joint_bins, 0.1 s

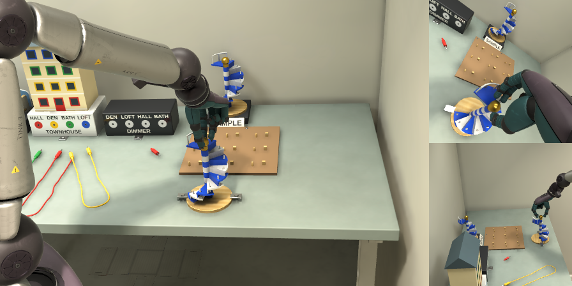R joints 0 14 6 106 29 31 -49, 531 113 964, -1 -1 -100, 83 55 -1, 25, tips 14 26 124, 24 67 126, 6 67 125, -10 40 66, -21 39 59. Torso joints 589. Base. Camera -50 -759 1549, 50 71 -50, 79 -61 -8

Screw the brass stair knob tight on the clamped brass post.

138 138 135 115 130 153 95 67 128 128 128 128 128 128 128 128 128 128 128 128 128 128 128 128 128 128 128
